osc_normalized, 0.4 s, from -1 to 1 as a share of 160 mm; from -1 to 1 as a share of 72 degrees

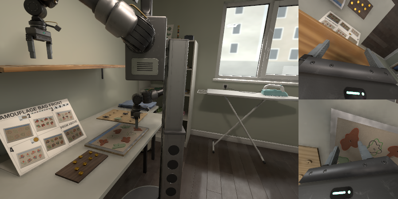R 120 -248 50, 0 0 -100, -11 99 0, 58. L 550 98 540, 0 0 -100, 0 100 0, 110. Base. Camera 14 881 524, 1 -97 -23, -100 -2 2

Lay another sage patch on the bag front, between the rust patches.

[0.386, -0.348, 0.062, 0.003, -0.003, -0.026, -0.05, -0.001, 0.002, 0.000, 0.000, 0.000, 0.000, -1.00, 0.000, 0.000, 0.000]
